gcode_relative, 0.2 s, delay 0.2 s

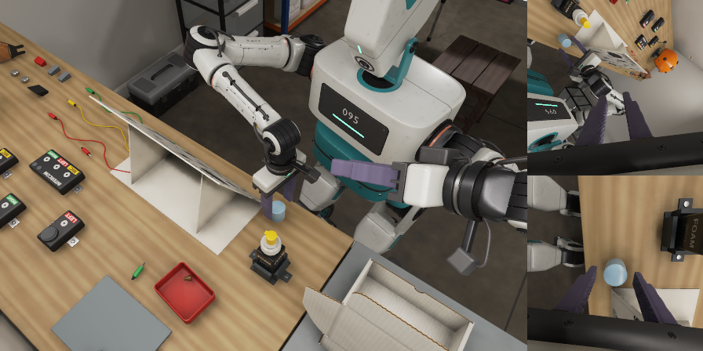R 351 -18 55, 0 0 -100, 100 7 0, 64. L 396 177 439, 9 -84 -53, 84 -23 50, 28. Base. Camera 733 377 919, -39 -45 -80, -76 65 0

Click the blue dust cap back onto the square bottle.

T1 G91 G1 X0.1 Y-0.4 Z-9.5 A0.0 B0.0 C0.0 S55.8
